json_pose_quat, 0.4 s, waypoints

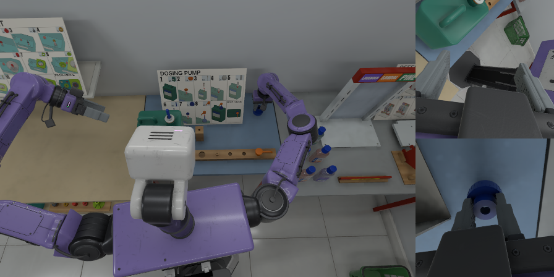R 602 -440 69, 0 0 -100, -15 -99 0, 32. L 470 230 410, -14 -73 -67, -75 -36 55, 94. Base. Camera -22 -57 1096, 43 -8 -90, -18 -98 0
{"right": {"position": [0.602, -0.440, 0.069], "rotation": [0.001, 0.997, -0.074, 0.002], "gripper": 0.032}, "left": {"position": [0.470, 0.230, 0.410], "rotation": [0.391, 0.818, -0.407, 0.108], "gripper": 0.094}, "base": [0.000, 0.000, 0.000]}

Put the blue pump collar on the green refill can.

{"right": {"position": [0.563, -0.401, 0.151], "rotation": [-0.003, 0.970, 0.242, 0.003], "gripper": 0.000}, "left": {"position": [0.469, 0.230, 0.410]}}
